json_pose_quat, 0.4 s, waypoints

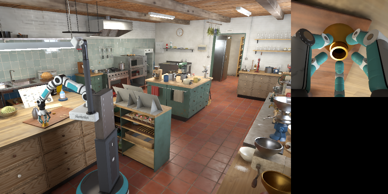R 693 -3 63, 0 0 -100, 79 62 0, 48, tips 0 -32 147, 30 -10 146, 19 26 146, -19 26 147, -30 -10 146. Base. Camera -976 1617 975, 25 -92 -30, -96 -26 0
{"arm": {"position": [0.693, -0.003, 0.063], "rotation": [0.000, 0.437, 0.899, 0.001], "gripper": 0.048, "thumb": [0.000, -0.032, 0.147], "index": [0.030, -0.010, 0.146], "middle": [0.019, 0.026, 0.146], "ring": [-0.019, 0.026, 0.147], "little": [-0.030, -0.010, 0.146]}, "base": [0.000, 0.000, 0.000]}

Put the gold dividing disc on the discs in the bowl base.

{"arm": {"position": [0.693, -0.003, 0.061], "gripper": 0.039, "thumb": [0.000, -0.026, 0.146], "index": [0.026, -0.009, 0.146], "middle": [0.017, 0.022, 0.146], "ring": [-0.016, 0.021, 0.146], "little": [-0.026, -0.009, 0.146]}}
